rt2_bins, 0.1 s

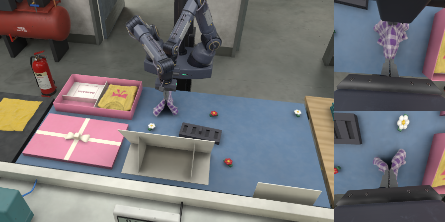R 535 -4 129, -10 0 -99, 1 -100 0, 2. L 424 -6 130, 17 0 -98, 0 -100 0, 2. Base. Camera 1776 214 1213, -72 -12 -69, -17 98 0

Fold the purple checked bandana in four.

0 128 128 135 128 127 128 255 128 128 135 129 130 128 255 128 128 128
